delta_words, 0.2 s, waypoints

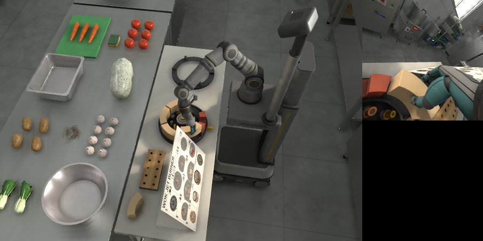R 33 1431 905, -1 100 0, 37 0 -93, 32, tips 12 16 104, 17 60 105, 3 60 105. Base. Camera 1560, -1 83 56, 100 1 0

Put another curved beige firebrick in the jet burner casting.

R right 1 down 28 tipaway 0 close 14t502525493i500484496m500492498 B500499500
